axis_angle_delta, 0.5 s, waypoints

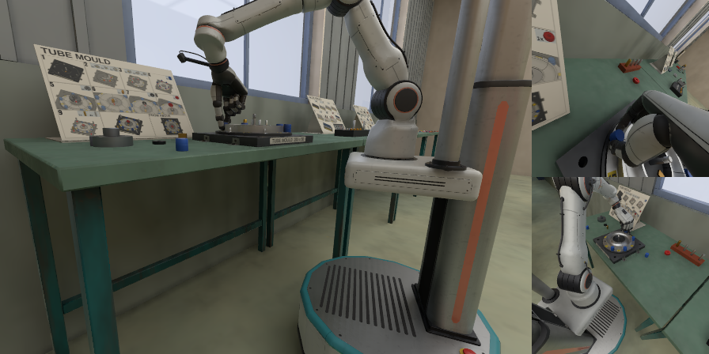R 632 85 879, 1 0 -100, 5 -100 0, 7, tips 23 48 176, 24 89 177, 9 64 89, -14 61 79, -31 59 72. Base. Camera 161 920 888, 33 -92 -21, -94 -34 3

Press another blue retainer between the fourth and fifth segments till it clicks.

position: 0.0 -0.1 0.7; rotation: -0.37 0.73 -0.58 0.7; gripper: 0.0; thumb: -0.1 0.0 0.0; index: 0.0 -0.1 0.0; middle: 0.0 0.0 0.0; ring: 0.0 0.0 0.0; little: 0.1 0.0 0.1
base: 0.0 0.0 0.0
